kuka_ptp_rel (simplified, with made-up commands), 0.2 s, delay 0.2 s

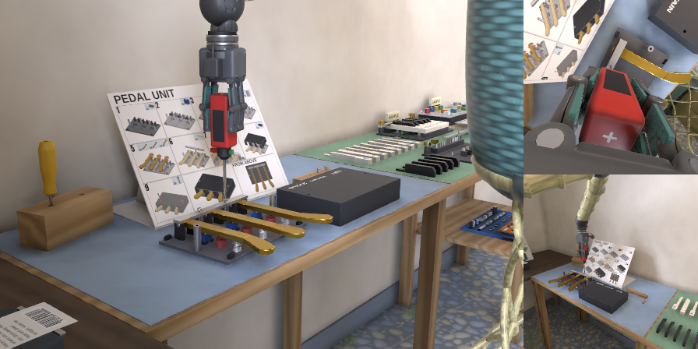R joints 113 24 47 102 -73 -55 -40, 729 -64 217, 0 0 -100, -97 -25 0, 42. Torso joints 804. Camera -124 826 432, 62 -74 -26, -76 -65 0

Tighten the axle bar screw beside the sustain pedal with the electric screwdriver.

PTP_REL {A1 -0.09, A2 -0.04, A3 -0.08, A4 -0.06, A5 -0.04, A6 0.11, A7 -0.02}
GRIP(31.7)
